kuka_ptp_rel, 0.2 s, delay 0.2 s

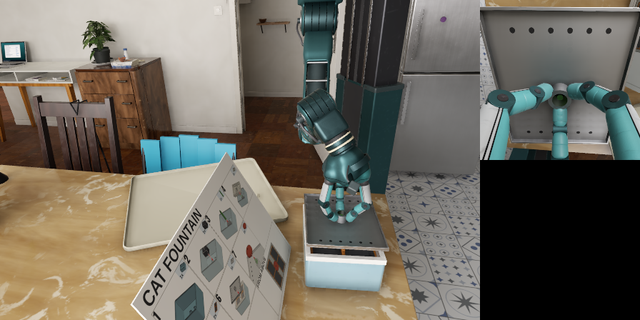R joints -62 35 92 37 -103 132, 252 463 137, 0 1 -100, 59 -81 -1, 20, tips 0 -19 152, 16 9 152, -16 9 151. Torso joints 623. Base. Camera 614 988 592, -22 -86 -46, -96 28 -6

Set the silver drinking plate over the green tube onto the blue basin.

PTP_REL {A1 -0.26, A2 -0.01, A3 -0.83, A4 -0.74, A5 0.08, A6 -0.32}
GRIP(5.5)
